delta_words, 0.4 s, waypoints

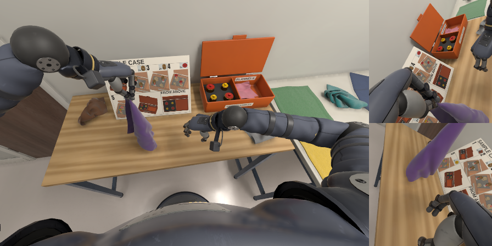R 48 552 277, -1 100 1, -89 -1 46, 50, tips 15 15 124, 24 79 126, 6 79 125, -10 40 66, -21 39 60. L -173 342 316, 0 100 0, -60 0 -80, 0, tips 15 -42 124, 24 -46 124, 7 -51 127, -10 -42 56, -22 -41 51. Base. Head -8 58. Camera 1525, 0 85 53, 100 0 0

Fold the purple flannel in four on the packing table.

Rt500500500i500500500m500500500r500500500l500500500 L right 5 up 6 away 5 tipaway 1 ccw 5 open 1t506459475i492518490m496524484r500500500l500500500 B500500500
